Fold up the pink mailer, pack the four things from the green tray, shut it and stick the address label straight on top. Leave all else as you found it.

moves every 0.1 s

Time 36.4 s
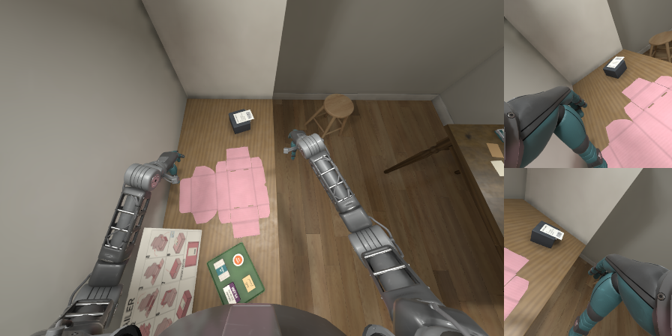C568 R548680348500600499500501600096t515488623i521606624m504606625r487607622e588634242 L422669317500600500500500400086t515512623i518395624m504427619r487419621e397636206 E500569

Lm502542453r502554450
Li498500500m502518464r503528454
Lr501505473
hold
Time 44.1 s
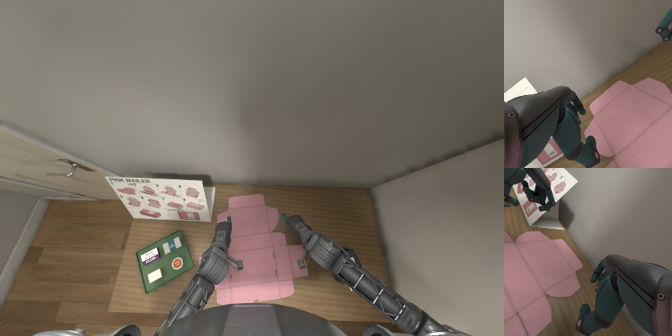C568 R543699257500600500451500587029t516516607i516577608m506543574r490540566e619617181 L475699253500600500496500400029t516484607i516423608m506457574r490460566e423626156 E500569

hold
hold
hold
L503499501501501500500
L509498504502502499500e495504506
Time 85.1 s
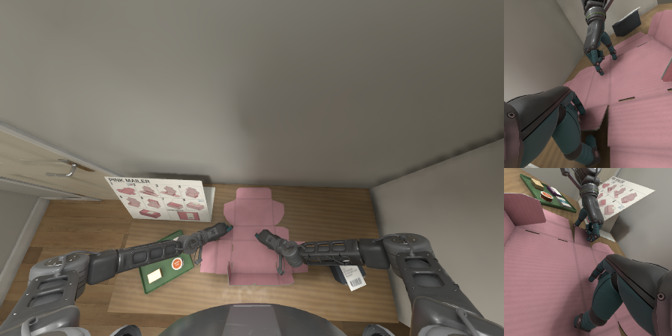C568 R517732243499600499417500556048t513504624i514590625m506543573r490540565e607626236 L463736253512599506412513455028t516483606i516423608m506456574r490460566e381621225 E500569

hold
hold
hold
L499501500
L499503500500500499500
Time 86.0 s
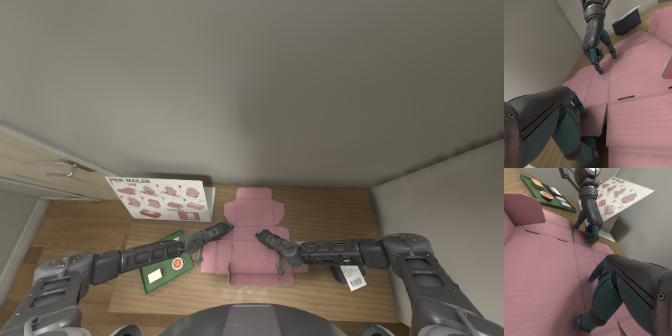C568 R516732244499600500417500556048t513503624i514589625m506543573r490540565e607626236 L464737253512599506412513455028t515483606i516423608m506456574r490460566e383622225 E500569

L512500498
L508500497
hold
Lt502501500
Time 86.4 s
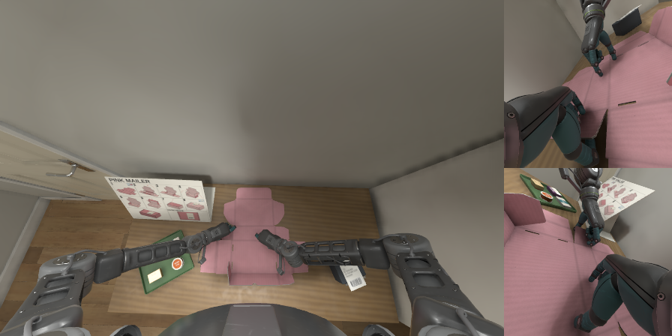C568 R516732243499600500417500556048t513503624i514590625m506543573r490540565e607626236 L467737253512599506412514455029t515483607i516423608m506456574r490460566e384623226 E500569

hold
L502501498
L504500497t502501500
L506499497
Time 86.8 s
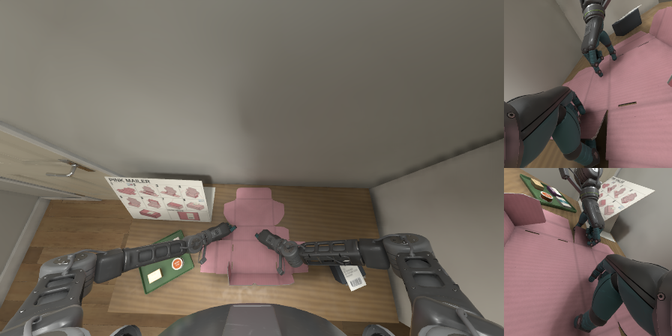C568 R516732243499600499417500556048t513504624i514590625m506543573r490540565e607626236 L468737253512599506412514455029t516484607i516423608m506456574r490460566e384623226 E500569

Lt502501500
hold
L500500499t501500500
hold
hold
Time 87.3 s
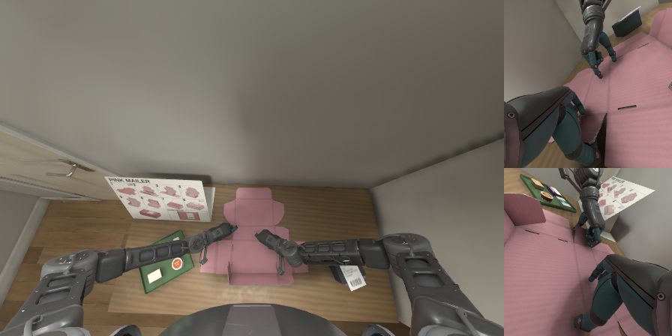C568 R516732243499600499417500556048t513504624i514590625m506543573r490540565e607626236 L469737253513599506412514455030t517484607i516423608m506456574r490460566e384623226 E500569

L499498499t500499500
L497497499
L486497500t499499500
L475499499e489492490
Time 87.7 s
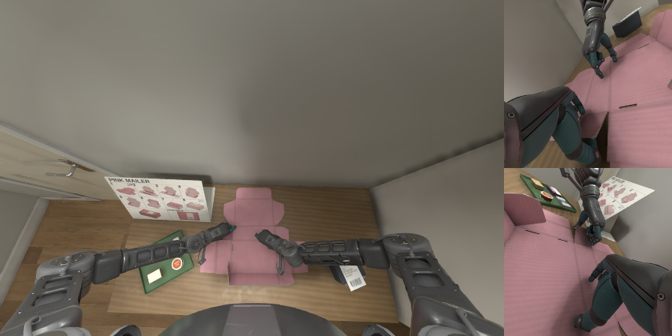C568 R517732243499600499417500556048t513504624i514590625m506543573r490540565e607626236 L466736253513599506412514455029t517483607i516423608m506456574r490460566e383622225 E500569

L477503498t499500500e492494495
L490505499e499499503
hold
hold
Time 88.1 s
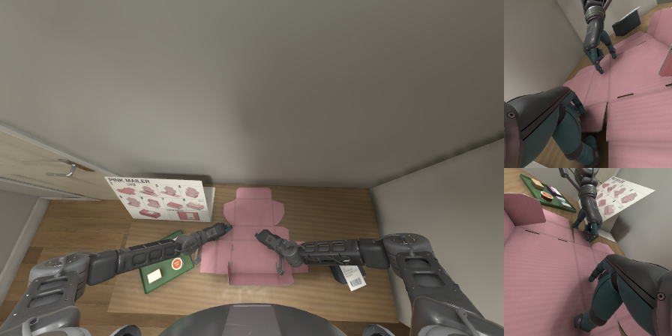C568 R516732243499600499417500556048t513504624i514590625m506543573r490540565e607626236 L462737253512599506412514455029t516483607i516423608m506456574r490460566e381621225 E500569

L499501499
hold
hold
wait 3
L499501499
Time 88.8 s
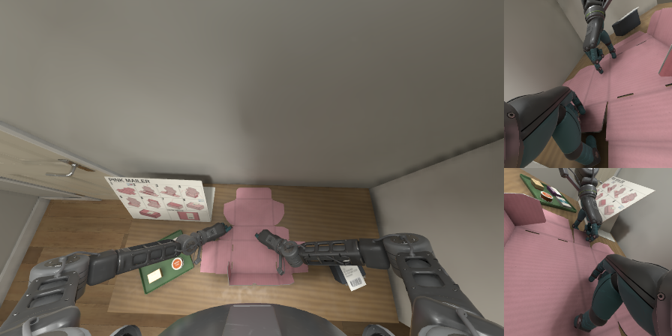C568 R517732243499600499417500556048t513504624i514590625m506543573r490540565e607626236 L462737253512599506412514455029t516483607i516423608m506456574r490460566e381621225 E500569

L500502499
L504502499
L509502499
L515501499t500501500i500501500
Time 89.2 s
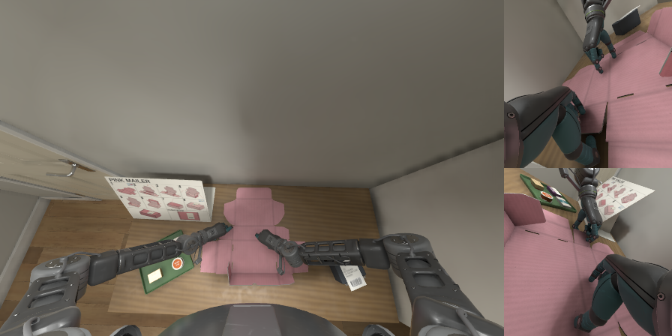C568 R516732244499600500417500556048t513503624i514589625m506543573r490540565e607626236 L463737253512599506412513455029t516483607i516423608m506456574r490460566e382621224 E500569

L517500498
L513500498
L506500498i500499500
Li500499500
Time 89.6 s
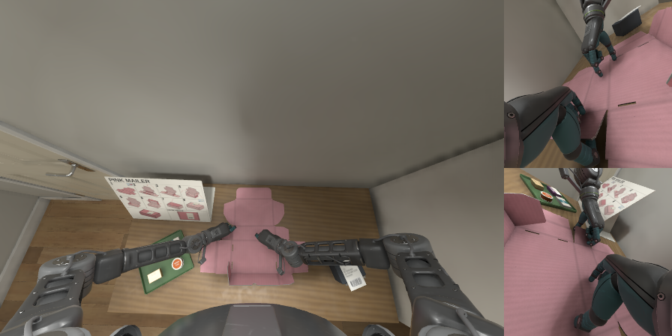C568 R516732243499600499417500556048t513504624i514590625m506543573r490540565e607626236 L467737253512599506412514455029t515484607i516423608m506456574r490460566e384623226 E500569

hold
hold
L500498499
L499497499
L489496499t501500500
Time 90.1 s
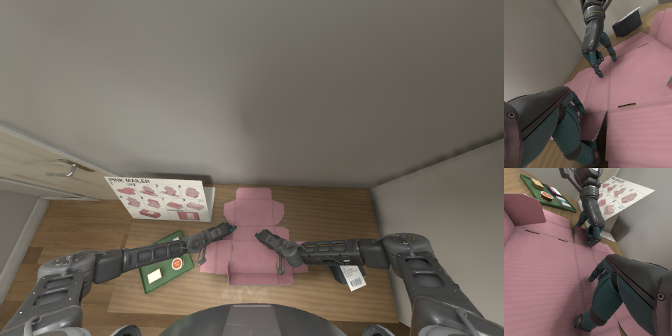C568 R516732243499600499417500556048t513504624i514590625m506543573r490540565e607626236 L467736253513599506412514455029t516484607i516423608m506456574r490460566e383623226 E500569

L480498499
L481502499
L493505499t500499500
hold
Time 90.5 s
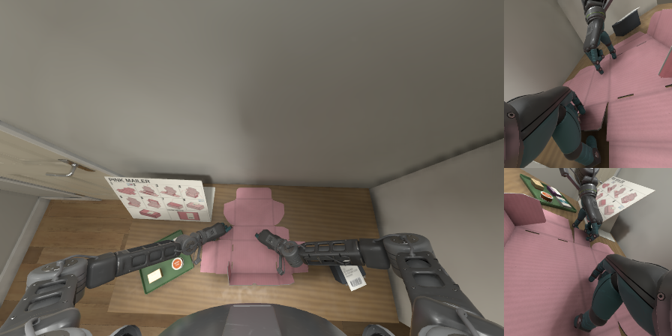C568 R517732243499600499417500556048t513504624i514590625m506543573r490540565e607626236 L462736253512599506412514455029t517484607i516422608m506456574r490460566e381621223 E500569

L499502499
hold
Li500501500
Lt499501500
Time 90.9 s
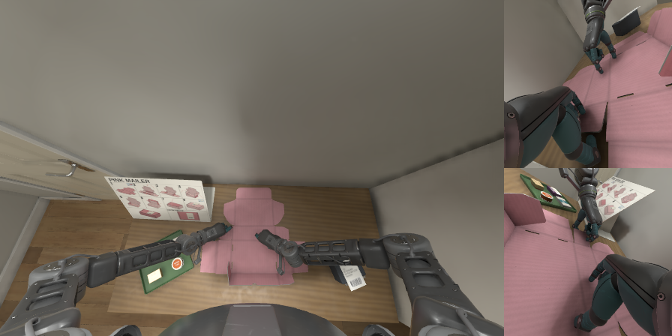C568 R516732243499600499417500556048t513504624i514590625m506543573r490540565e607626236 L462737253512599506412514455028t517483607i516422608m506456574r490460566e381621223 E500569

L503500500
L509500502e505506493
L514495503e504505498
L513488501
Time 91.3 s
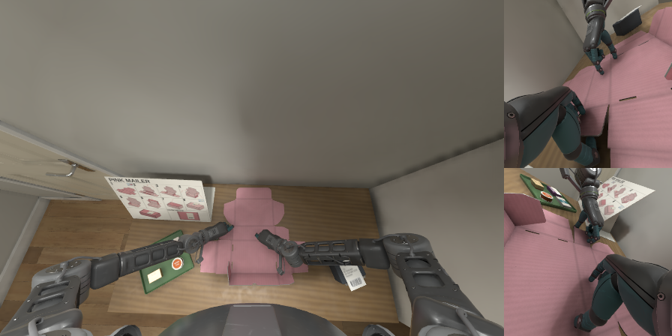C568 R517732243499600499417500556048t513504624i514590625m506543573r490540565e607626236 L464737254512599506412514455029t516484607i516423608m506456574r490460566e383623222 E500569

L511481500
L511478499
L516479498
L520481498
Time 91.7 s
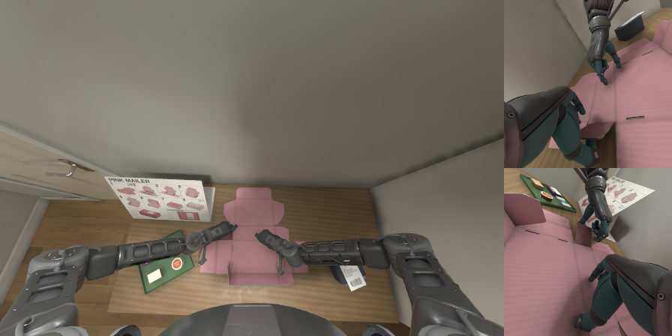C568 R516732243499600499417500556048t513504624i514590625m506543573r490540565e607626236 L471728254513599507412515455029t516484607i516423608m506456574r490460566e381618230 E500569

L524486498499500501500e509497526
L527491498e514502525
L529498499t501499500e518508519
L528504498e520512512
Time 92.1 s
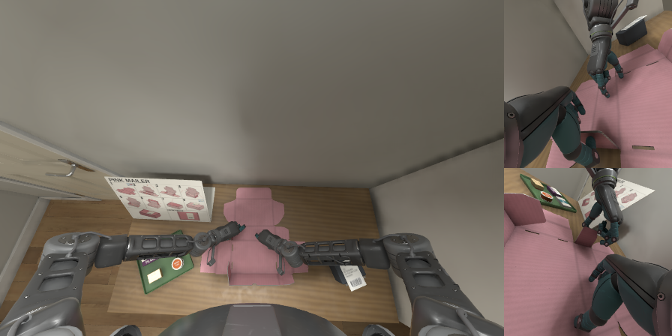C568 R516732243499600499417500556048t513504624i514590625m506543573r490540565e607626236 L480724254512599506412514455029t515484607i516423608m506456574r490460566e386619239 E500569

L526509499e522514508
L522514499e522515505
L518517498
L512517499
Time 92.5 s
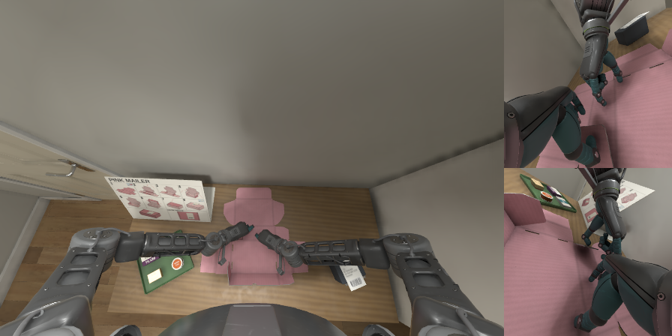C568 R516732243499600499417500556048t513504624i514590625m506543573r490540565e607626236 L490728254512599506412514455028t516483607i516423608m506456574r490460566e394625241 E500569

L507513499
L502507499
L495496499
L486484499
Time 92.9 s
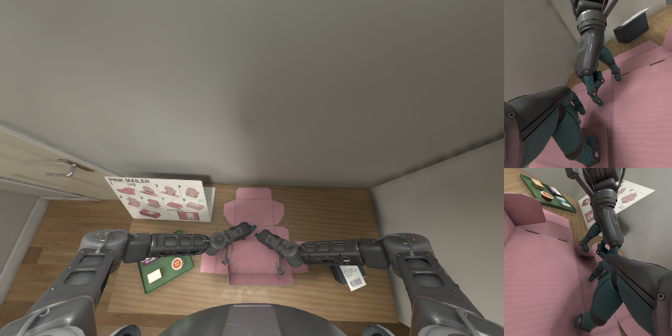C568 R517732243499600499417500556048t513504624i514590625m506543573r490540565e607626236 L493732253512599506412514455028t516483607i516423608m506456574r490460566e397627240 E500569

L476478500
L467480500t500501499e470478496
L463488499t500501500e471480491
L464495499e476484487
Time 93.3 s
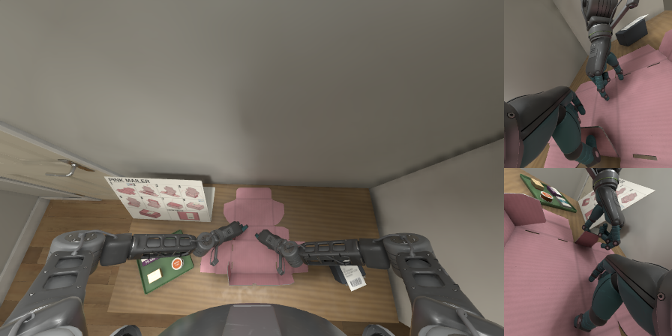C568 R517732243499600499417500556048t513504624i514590625m506543573r490540565e607626236 L483725254512599506412514455028t517483607i516423608m506456574r490460566e386619239 E500569

L471492499
L477479499
L485476500
L492486500
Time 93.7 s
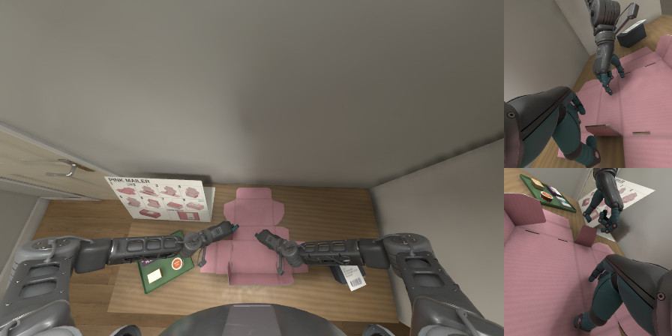C568 R516732243499600499417500556048t513504624i514590625m506543573r490540565e607626236 L471718254512599506412514455029t516484607i516423608m506456574r490460566e377611236 E500569

L498497499
hold
L499500499
L497499497
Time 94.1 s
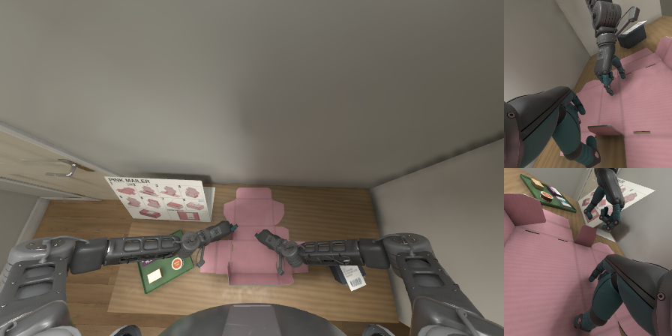C568 R516732243499600499417500556048t513504624i514590625m506543573r490540565e607626236 L471717254512599506412514455029t516484607i516423608m506456574r490460566e377611236 E500569

L488495489
L477492480
L469495476
L468501479e484488472
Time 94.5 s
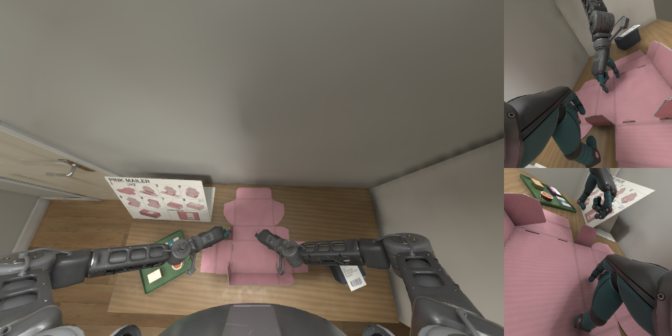C568 R517732243499600499417500556048t513504624i514590625m506543573r490540565e607626236 L464715248512599506412514455029t516484607i516423608m506456574r490460566e371607229 E500569

L469509483501500499500e489493473
L468516487
L467522488e497499485
L466524490e499499499
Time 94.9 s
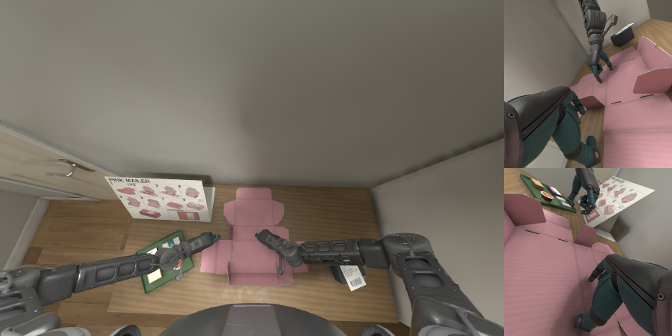C568 R517732243499600499417500556048t513504624i514590625m506543573r490540565e607626236 L451720242512599507412514455029t516484607i516423608m506456574r490460566e368605220 E500569

L467524492
L469526492499501499500
L479529493
L491530497
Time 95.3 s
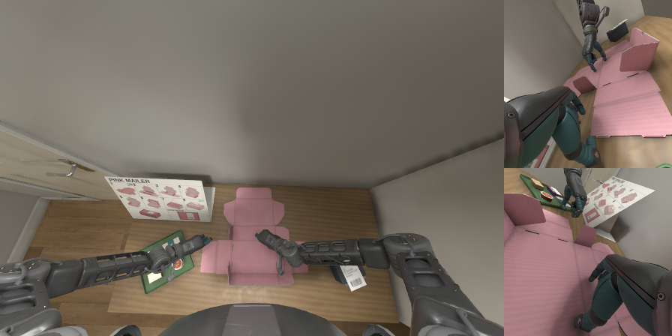C568 R516732243499600499417500556048t513504624i514590625m506543573r490540565e607626236 L439731239512599506412514455029t516484607i516423608m506456574r490460566e370606223 E500569

L500521498
hold
L498501499
hold
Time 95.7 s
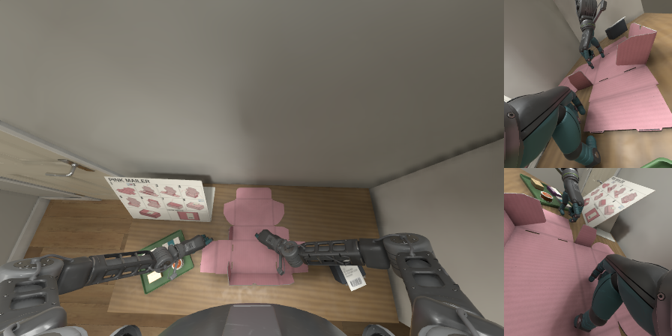C568 R517732243499600499417500556048t513504624i514590625m506543573r490540565e607626236 L439736239513599506412514455029t516484607i516423608m506456574r490460566e373610225 E500569

hold
L499501499
L499504498
L501505498
L506504499
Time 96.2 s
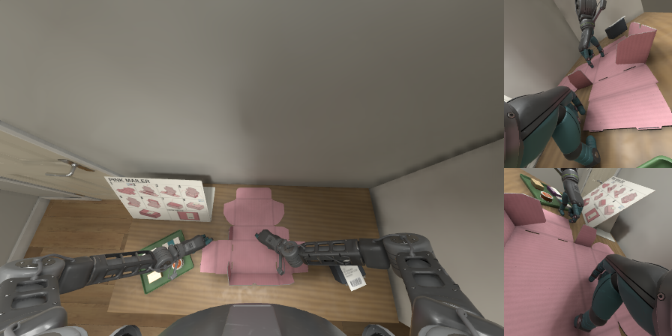C568 R517732243499600499417500556048t513504624i514590625m506543573r490540565e607626236 L438737239512599506412514455029t516484607i516423608m506456574r490460566e373611225 E500569

L511503499
L515501499
L513501498
hold
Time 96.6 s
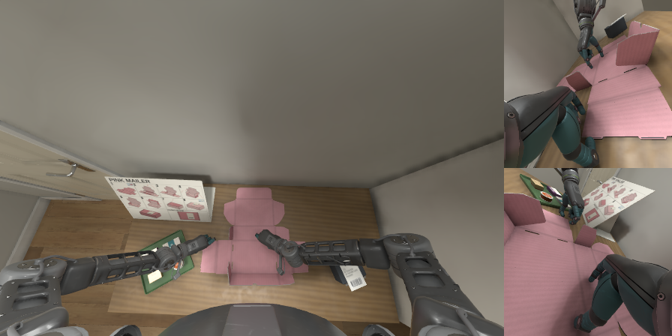C568 R516732244499600500417500556048t513503624i514589625m506543573r490540565e608626236 L441737239511599506411513455030t514485607i516423608m506456574r490460566e374612224 E500569

Lt503498500
hold
Lt504497499
L502500499500500500500
L505499499500500499500t505497499
L508497499501499498500
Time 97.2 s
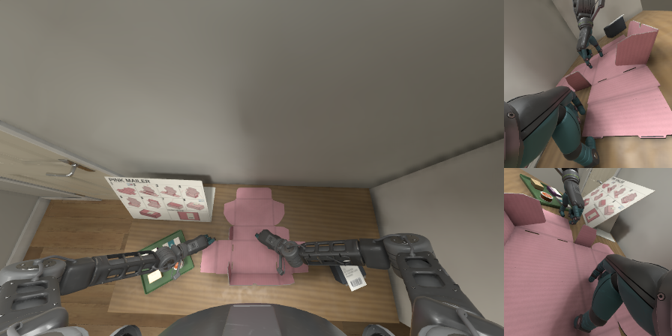C568 R516732244499600500417500556048t513503624i514589625m506543573r490540565e608626236 L441737239511599506411512456029t515484607i516423608m506456574r490460566e374612224 E500569

L509496499t504497499
L509496499
L509497499t505496498
L509495499t505496497
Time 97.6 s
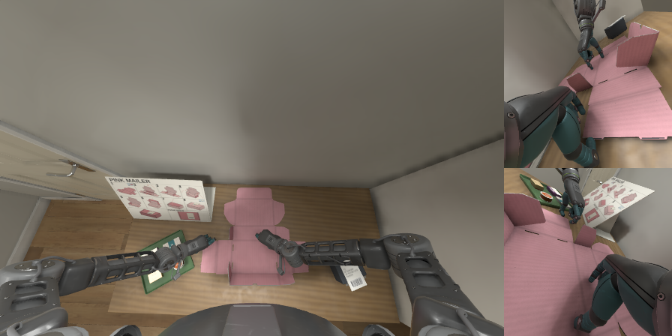C568 R516732244499600500417499556049t513503624i514589625m506543573r490540565e608626236 L442736239511599507411513456030t515485608i516423608m506456574r490460566e373611224 E500569

L509491499
L510485499t506495497
L513480499
L517477499t505496497
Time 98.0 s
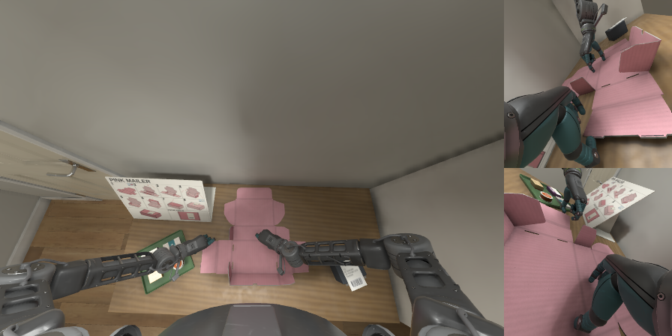C568 R516732244499600500417499556049t513502624i514588625m506543573r490540565e608626236 L442731239511599507411513456029t516484607i516423608m506456574r490460566e371608222 E500569

L522478499500499499500
L522481499
L511490498
L495502498
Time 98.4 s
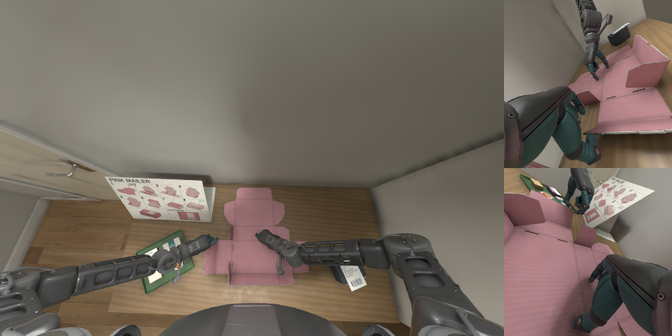C568 R516732244499600500417499556049t513503624i514589625m506543573r490540565e608626236 L447723239512599506411513455026t518481606i516423608m506456574r490460566e368605219 E500569

L481513498
L475520499t498503501
L479526499t496504502
L489528499
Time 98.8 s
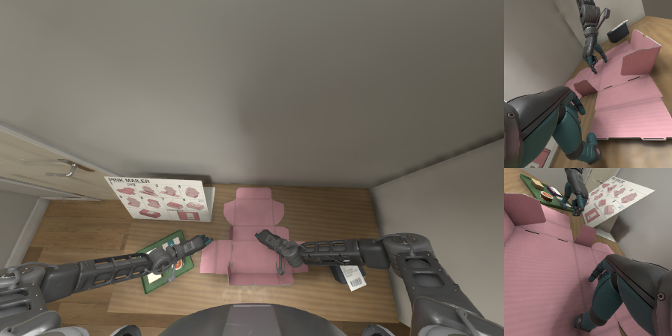C568 R516732243499600499417500556048t513504624i514590625m506543573r490540565e607626236 L439730239512599507412514455027t518482606i516423608m506456574r490460566e369606222 E500569

L506521499
L520508500
L525488500
L524471502
